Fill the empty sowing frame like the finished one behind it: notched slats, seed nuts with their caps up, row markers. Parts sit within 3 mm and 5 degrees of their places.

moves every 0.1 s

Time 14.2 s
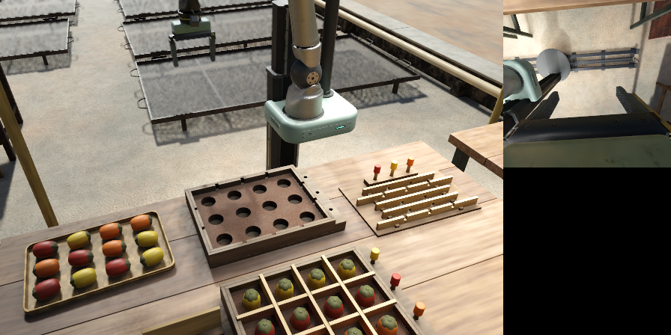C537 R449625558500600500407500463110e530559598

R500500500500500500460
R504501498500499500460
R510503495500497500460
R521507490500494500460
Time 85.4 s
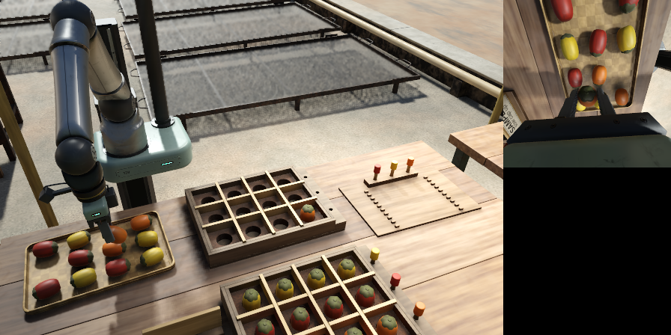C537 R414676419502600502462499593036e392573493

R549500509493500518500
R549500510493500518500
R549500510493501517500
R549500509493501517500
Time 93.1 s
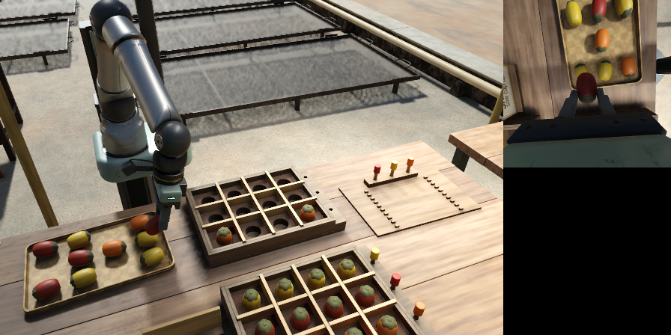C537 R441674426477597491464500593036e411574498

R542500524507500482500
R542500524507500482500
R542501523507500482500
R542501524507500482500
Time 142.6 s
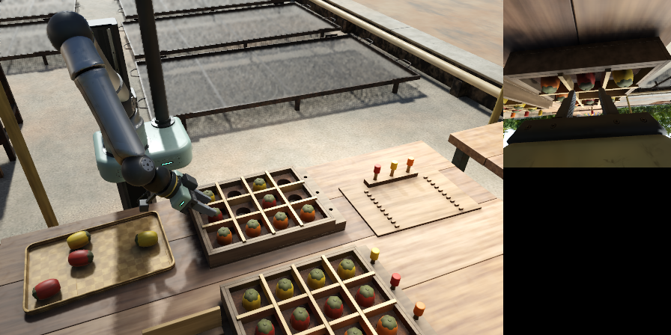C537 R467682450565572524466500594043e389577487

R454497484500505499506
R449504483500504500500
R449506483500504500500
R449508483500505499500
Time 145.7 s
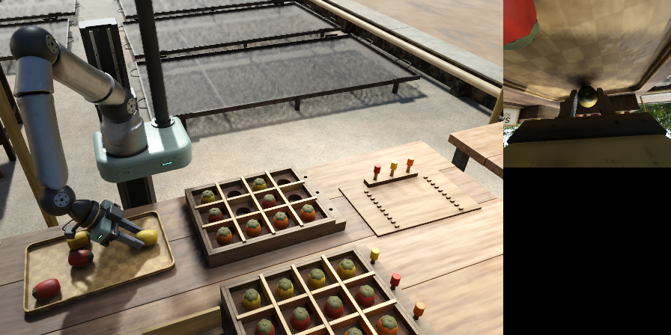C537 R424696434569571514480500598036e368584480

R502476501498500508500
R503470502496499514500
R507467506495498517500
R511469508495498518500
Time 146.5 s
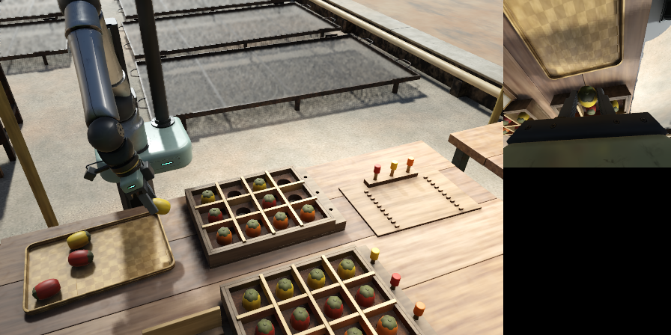C537 R434674441530595505476502597036e390565507

R527492519495499517500
R527495520495499517500
R528498520495499518500
R529500520495499518500
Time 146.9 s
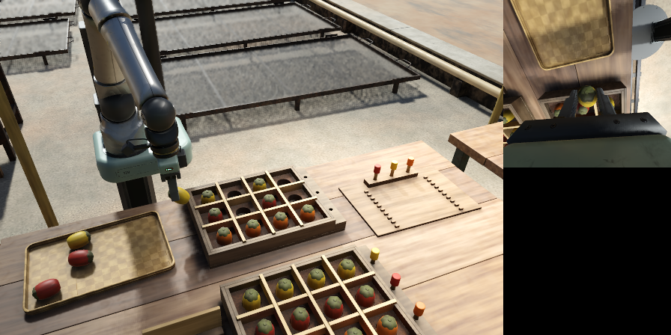C537 R445672450504600497473504596036e400564514

R529501520496499518500
R528500520496498518500
R528500520495498518500
R528500520495499518500
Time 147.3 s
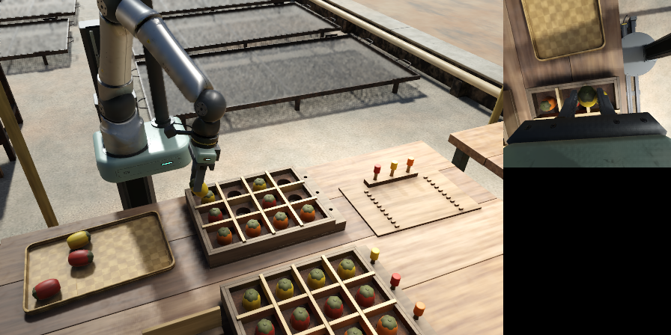C537 R458672459477597489469503595036e412567514

R528501520495499518500
R528501520495499518500e537518494
R529502520495498518500
R528503519496498517500
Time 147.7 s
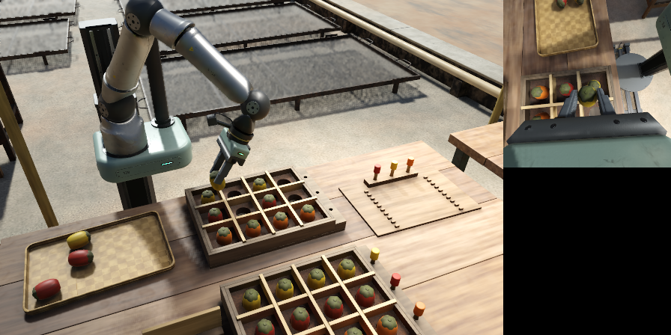C537 R472672469449584480466502594036e428575512

R527505520496499517500
R525506518496499516500
R519509513497499511500
R511509508498499505500
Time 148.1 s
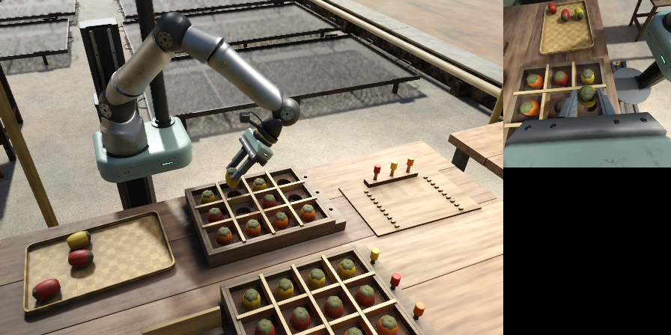C537 R481675476434571475465500594036e445586513

R504506503
R501502501500500500500
hold
hold
R499508500
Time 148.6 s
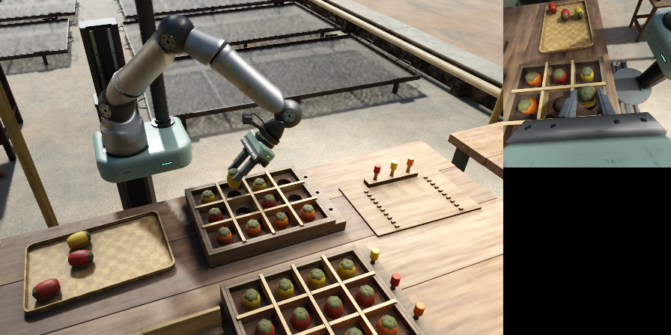C537 R482676477434571475464500593036e447587513

R499516500501500500500
R500524500
R500528500
R500524500
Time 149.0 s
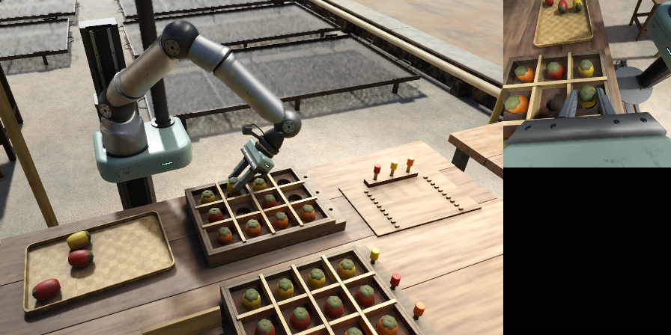C537 R482686477434571475464499593036e450591512

R499516500
R499508500500500499500e501503495
R500504499500500499510
R500501499500500500507
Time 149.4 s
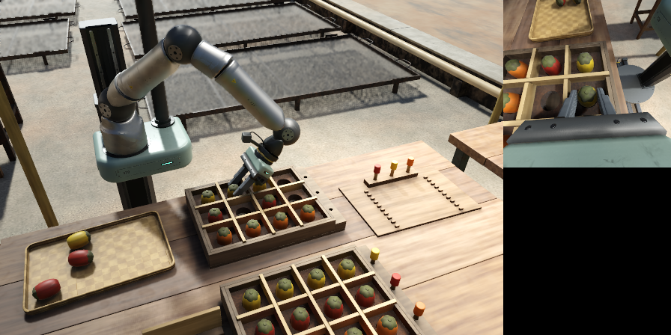C537 R481690477434571475465500593037e451593510

hold
hold
hold
hold
R500493500
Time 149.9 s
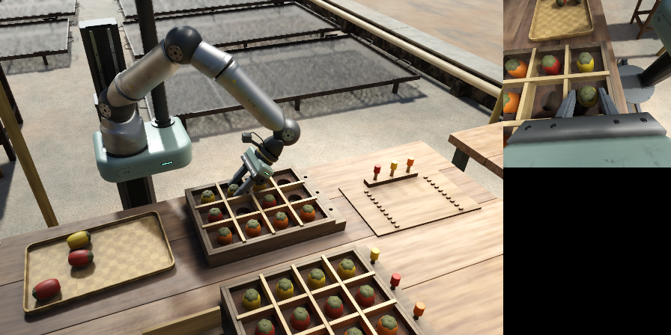C537 R481691477434571475464500593043e451593510

R499484499
R491475495
R481473488500501500500
R469481480500502500500
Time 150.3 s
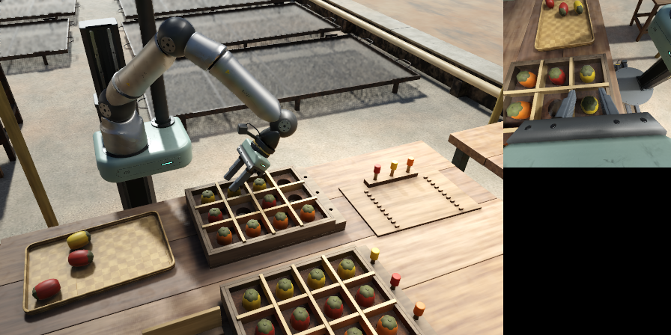C537 R479683475434571475465500594043e446587511

R459492474500503500506
R455499471500503500500
R454502470500503500500e477490488
R454503471500503500500
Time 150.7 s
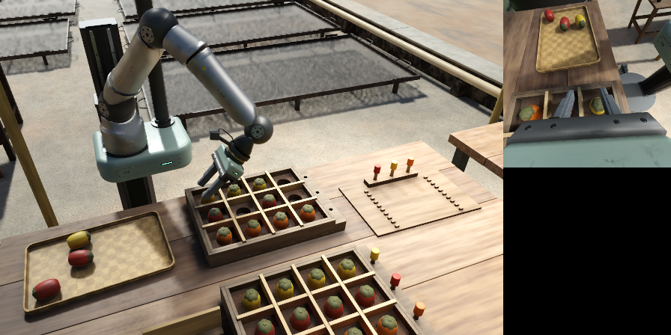C537 R459680461433571478469500595049e436581507

R454503471500503500500
R455503471500503500500
R455503470500503500500
R455503471500503501500
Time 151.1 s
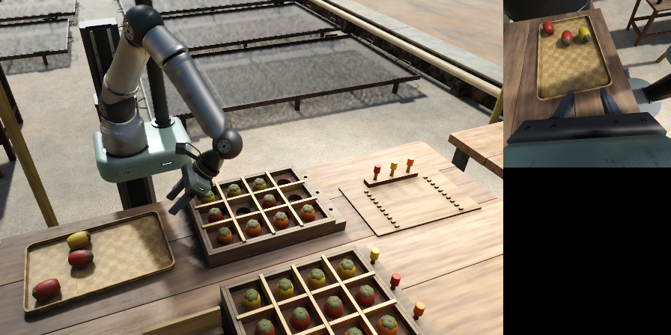C537 R441681450433571481473500596049e428579503

R455504471499503501500
R454504471499503500500e483499486
R454503471500502500500e482499485
R454503471500502500500e484501486
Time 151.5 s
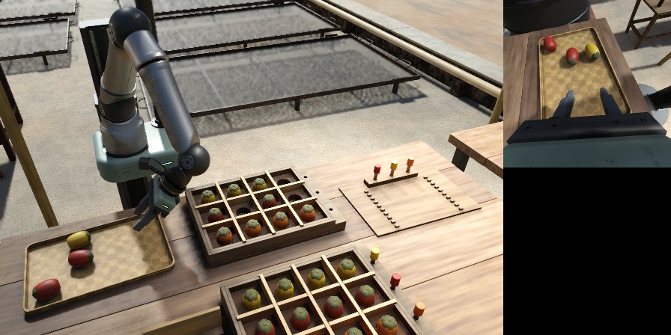C537 R419683435431571485478500598049e421578497

R456504472500503500500e486504486
R457505472500503500500e487505485
R461506474499502500500e488506485
R471505482499501500500
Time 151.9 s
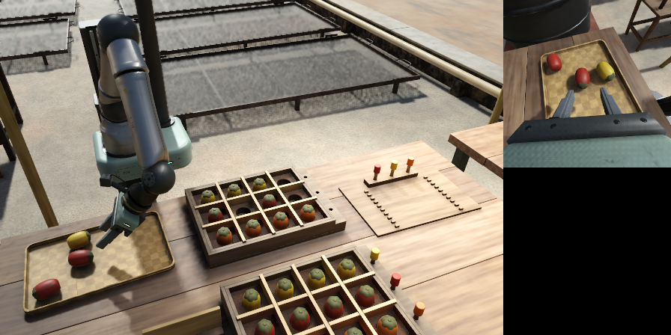C537 R400685423431571487482500598049e415581490

R483505489
R493503495
hold
hold
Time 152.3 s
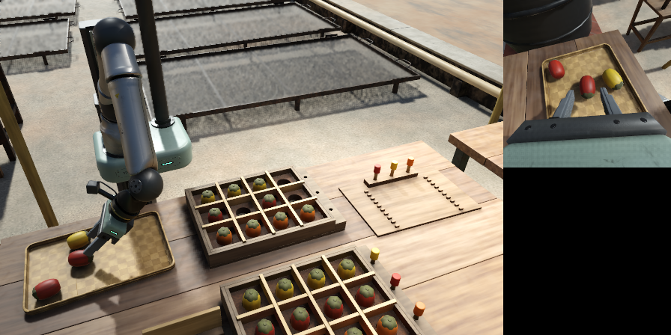C537 R396686420431571487482500598049e414582488

R500500500
R499501500
R497506500
R494512499
R492519498
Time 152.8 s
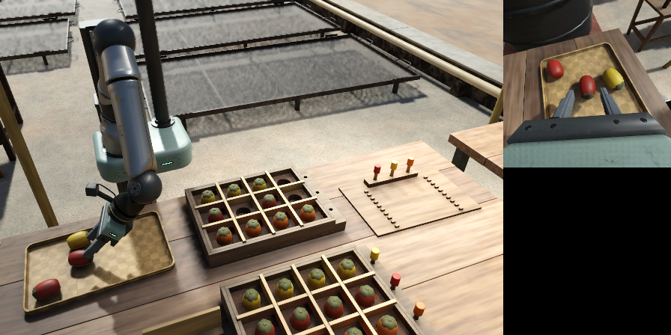C537 R394689419431571487482500598049e414583487

R491523498500501500500
R493520499
R496514499500500500500
R499507500
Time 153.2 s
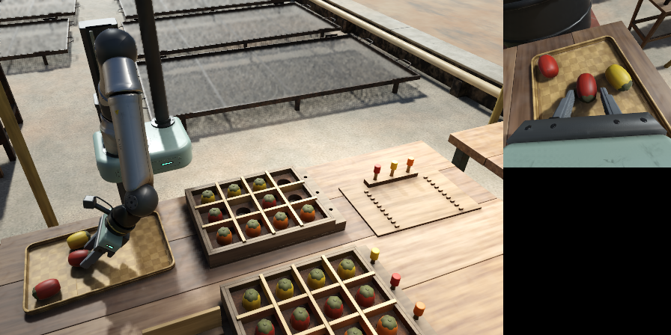C537 R391697419430571488483500599049e416587483

hold
hold
R500500500500500500482
hold
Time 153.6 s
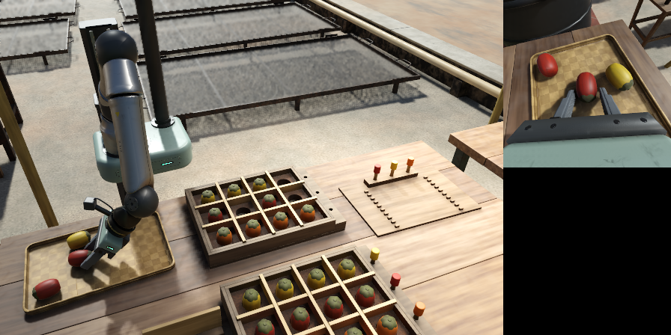C537 R391698419430571488483500598047e416587482

hold
hold
R500500500500500500494
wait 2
R500492500500500499500
R500483500500500498500
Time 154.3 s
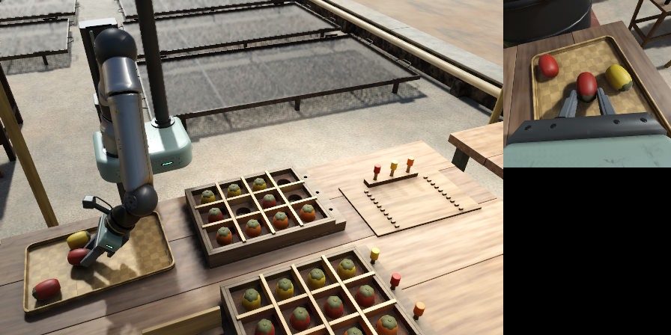C537 R391696419431571488483500598036e415587483

R503471501502499493500
R507462502504499488500
R515459506504499484500
R524462509504498482500
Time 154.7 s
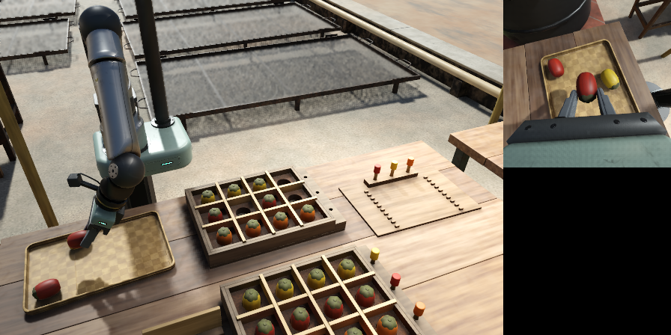C537 R396680421446584490481499598036e406576492

R534470513505498482500
R540480516505498482500
R544490517505498481500
R545496517505499481500e490494507
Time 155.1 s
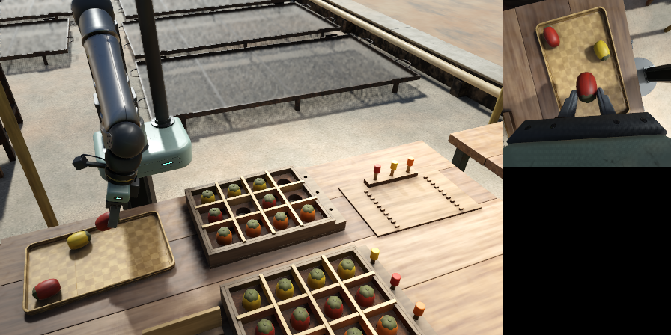C537 R414672428472596496477497597036e400570501

R546499517506499481500
R547500518506498481500
R547501518505498482500
R546501518505498482500
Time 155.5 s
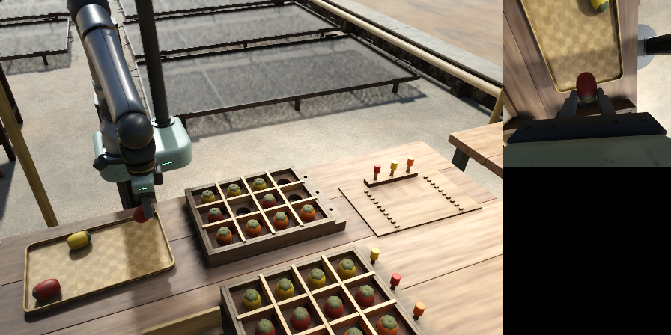C537 R434672436499600504473496596036e397568503

R546501518505499481500
R546501517505499481500
R546501517505498481500
R546501518505498481500
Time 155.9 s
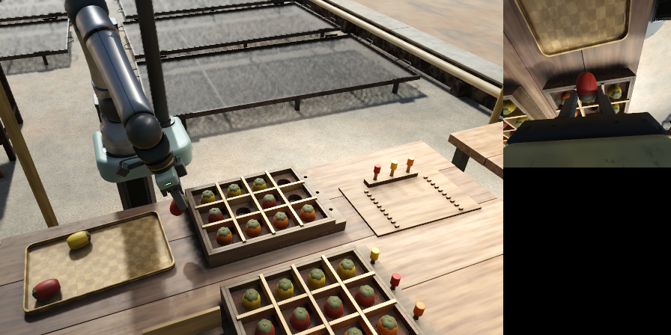C537 R452672443523597511470496595036e396568502

R546500518505499481500
R546501517505499481500e493507486
R546502518505498481500
R546503518505498481500
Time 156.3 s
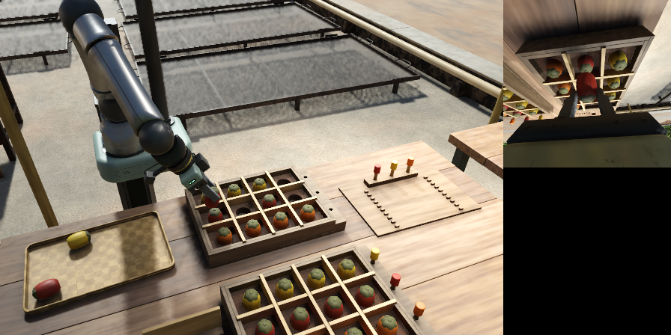C537 R474672452551584520466498594036e394571497

R545505518505498482500
R540507515504499484500
R529509511503500490500
R517511507502500495500
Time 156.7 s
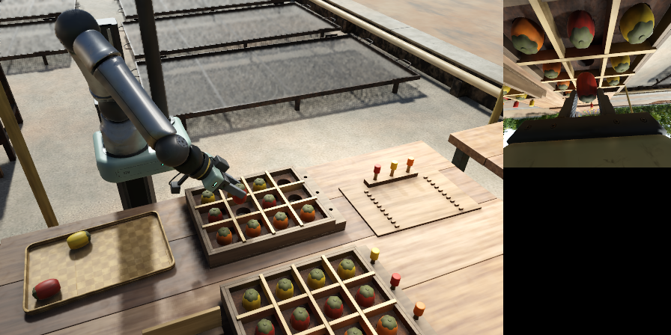C537 R489675458566571525465500594036e394577488

R507508503
hold
hold
hold
R500508501500500501500
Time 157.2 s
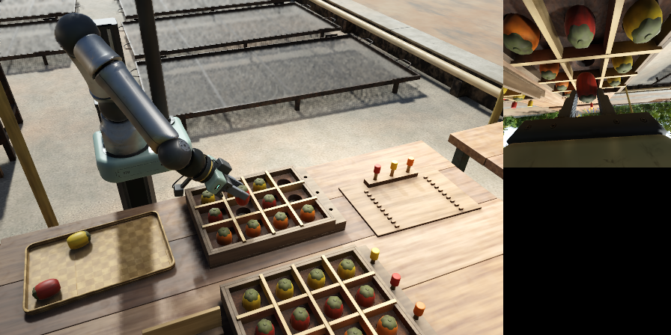C537 R490676458566570525465500594036e394579485

R501516501499500502500
R501525500
R500529500500500501500
R500524500500500501500
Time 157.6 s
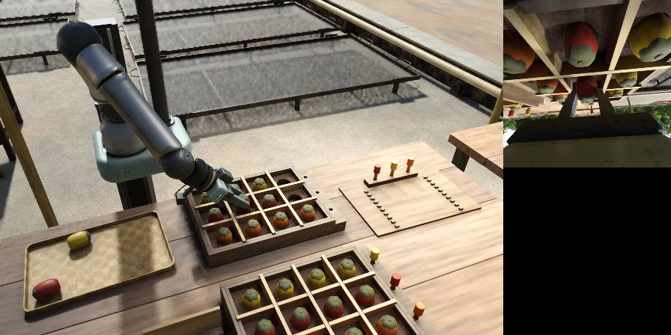C537 R490686459565572525465500594036e396583480

R500515500
R499508500
R500504500500500500510
R500501500500500500507
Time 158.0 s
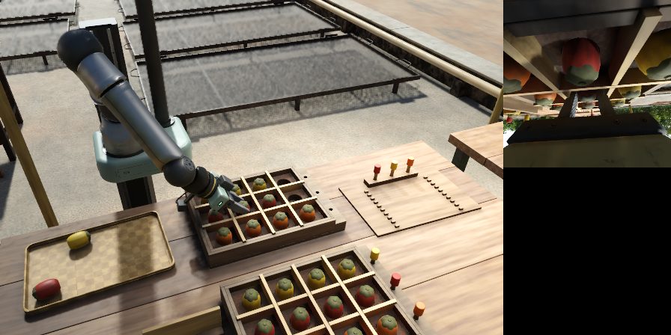C537 R490690459565572525464500593044e396585478

hold
hold
hold
hold
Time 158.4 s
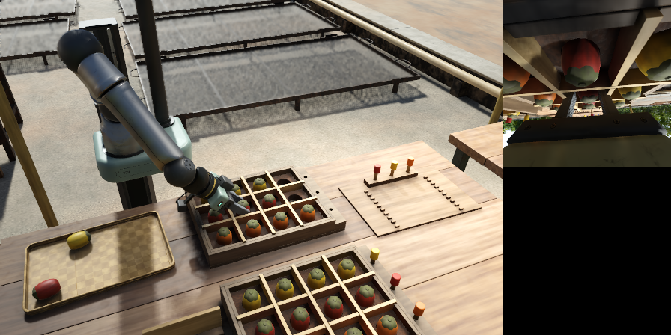C537 R490691459564572525464500593043e396586478

hold
hold
hold
hold
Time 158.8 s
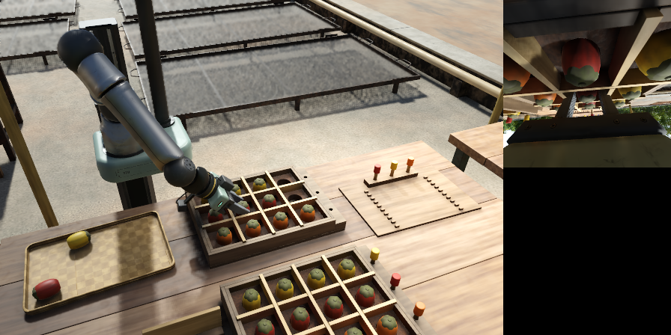C537 R490691459564572525464500593043e396586478

hold
hold
R500493500
R499484499
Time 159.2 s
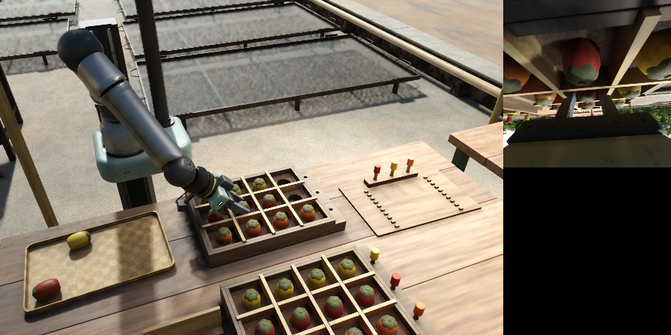C537 R490690459564572525464500593043e396585478

R491476496e492487513
R481473490500499500500e486486514
R468480483500498500500
R459492477500498500503
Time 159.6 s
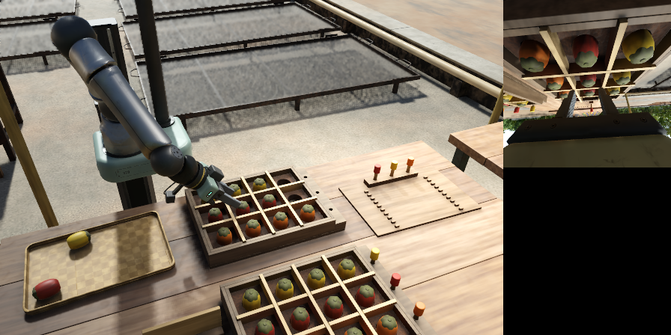C537 R485680455564572525463500593043e391579484

R453500474500498500500
R453502475500497499500
R453503475
R452504474501498500500
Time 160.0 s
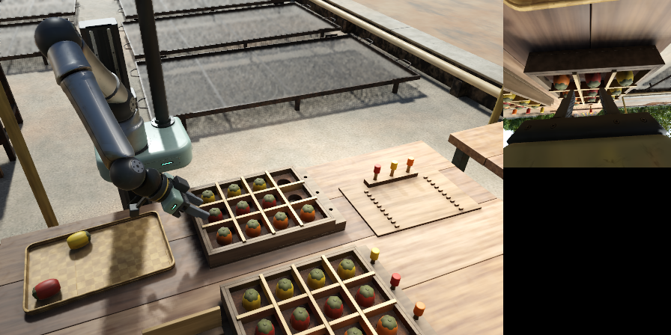C537 R462680443564572527460500592046e382580482

R453503474501497500500
R454504474500497500500e479511491
R453504475500498500500
R453504475500498500500
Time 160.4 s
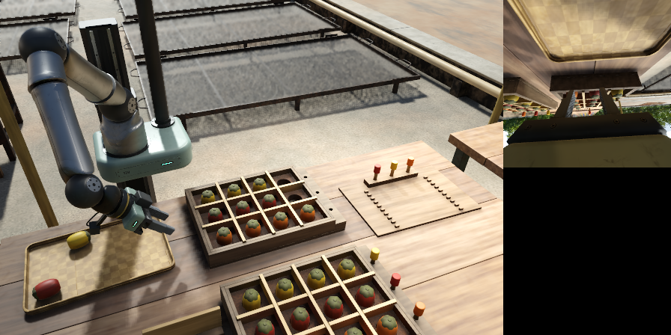C537 R441681431563572530457500590046e373585479

R454504475500497500500
R453503474
R453503474500498500500
R453504475500497500500
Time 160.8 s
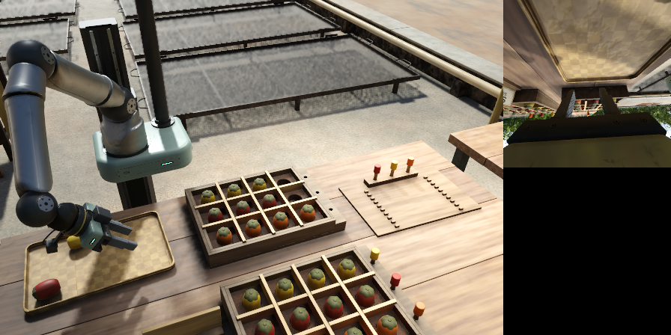C537 R423682421562571532454500589046e366591474

R454504475
R453504474500498500500e481525487
R453504474500497500500
R453504474
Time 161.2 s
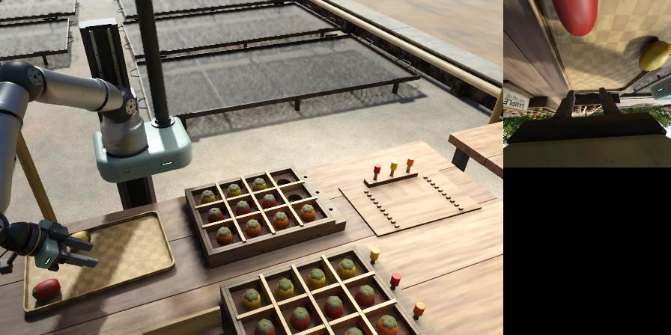C537 R403684409561571534451500587046e359602468

R454503475500498500500
R454504475500497499500
R456504476
R459503478500498500500
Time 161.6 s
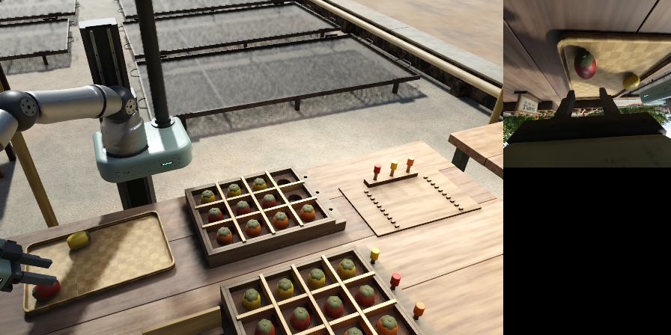C537 R380686396560571537448500585046e354618461

R470502483
R482503489
R492500496
R498500499
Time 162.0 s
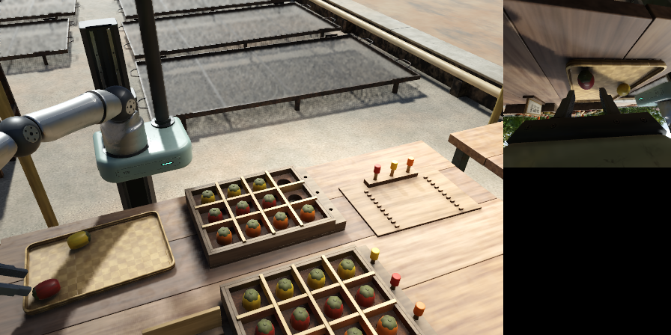C537 R371686391560571538446500584046e354631457

hold
hold
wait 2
R500499499
hold
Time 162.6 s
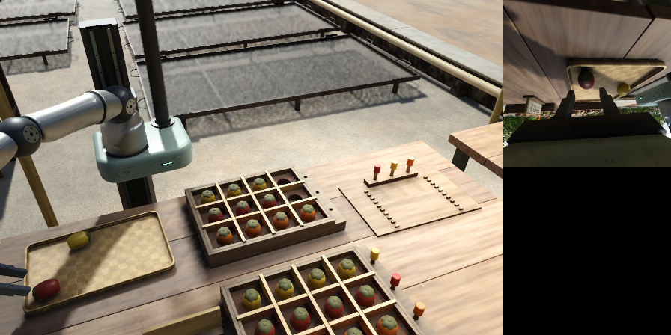C537 R371686391560571538446500584046e354631456

hold
hold
R503506501
R506513503
R508520505
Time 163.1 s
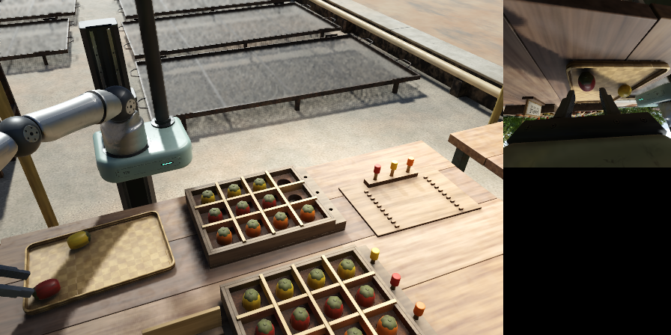C537 R372689391560571538446500584046e354631457

R508523505
R505520503
R503514502
R501507501
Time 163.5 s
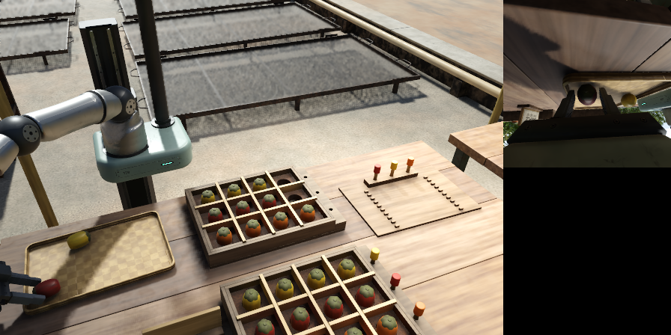C537 R374697393560571538446500584046e353631457

hold
R500500500
R500500500501499500485
hold
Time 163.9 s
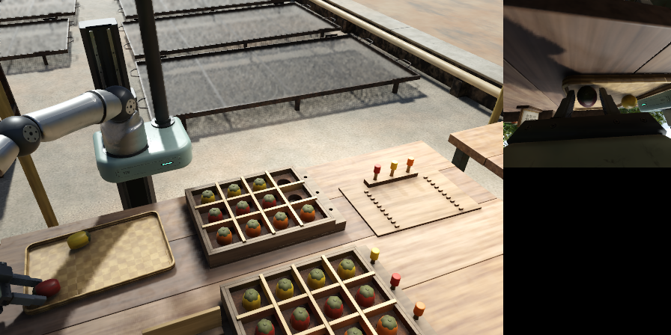C537 R375698393560571538446500584046e354631456

R500501500500500500500
hold
hold
R500500500500500500494
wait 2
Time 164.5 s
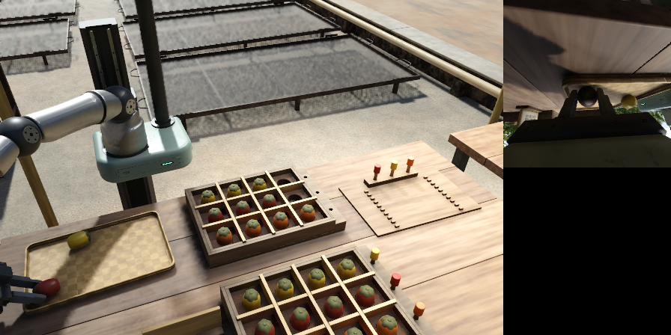C537 R374698393560570538446500584036e353631457

R501495500
R501488500
R500477500
R499467500
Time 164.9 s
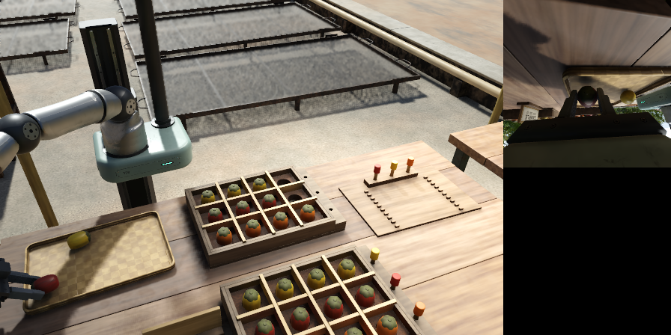C537 R375693393560571538446500584036e354628457

R500462500
R500464500
R500474500
R500483500
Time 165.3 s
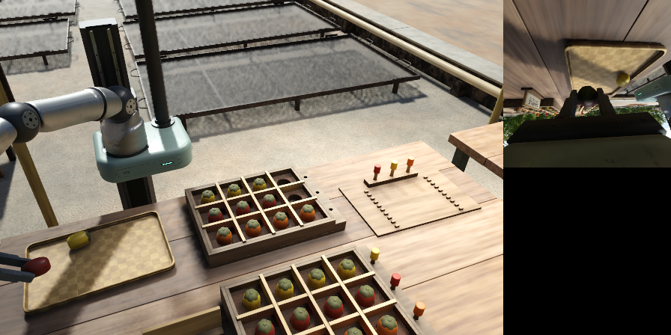C537 R374678393559571538446500584036e355622459

R501493500
hold
R500500500
hold
B500501500
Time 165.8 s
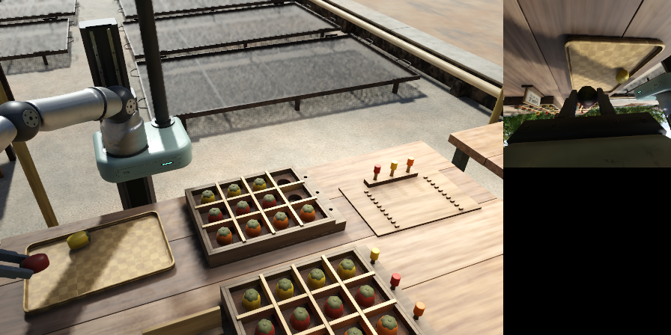C537 R375676393560571538446500584036e355622459

B500504500
B500511500
B500519500
B501527500
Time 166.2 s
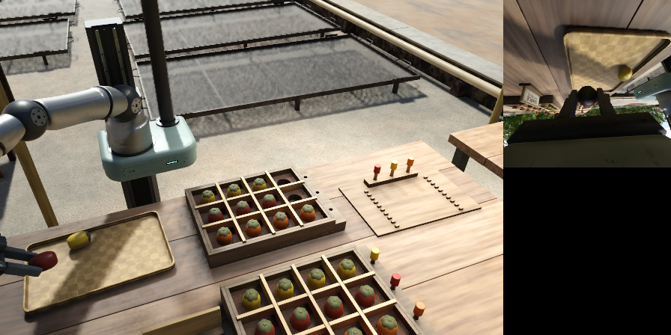C537 R380676396560570538446500584036e359622461

B501534500
B500541500
B501547499
B502552499
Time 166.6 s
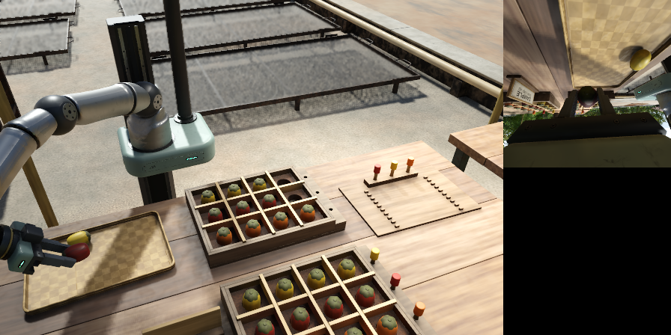C537 R397676402560571538446500584036e375622467

B501557500
B501561500
B502565499
B502568499
